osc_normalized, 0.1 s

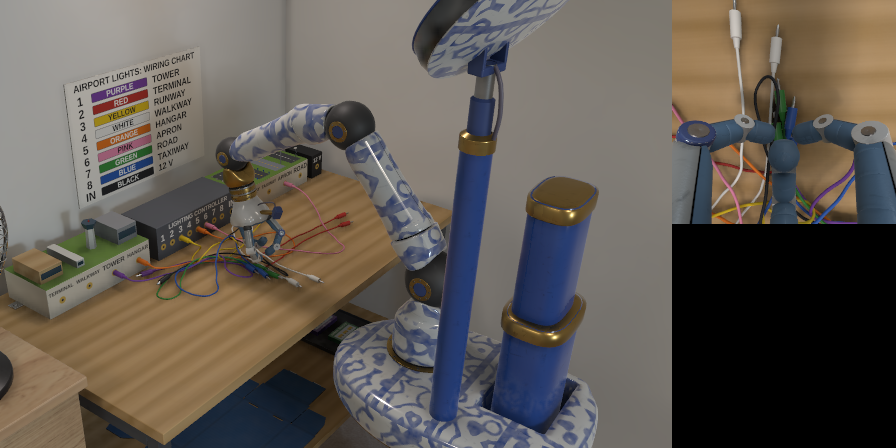R 494 -1 44, -29 -4 -96, 52 84 -19, 21, tips 0 -18 133, 15 9 132, 18 -10 95. Base. Camera -513 1217 960, 49 -74 -46, -82 -57 4

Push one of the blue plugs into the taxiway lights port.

[-0.070, -0.014, -0.015, 0.002, 0.005, 0.000, 0.70, 0.000, 0.000, 0.000, 0.000, 0.000, 0.000, 0.000, 0.000, 0.000, 0.000, 0.000, 0.000]
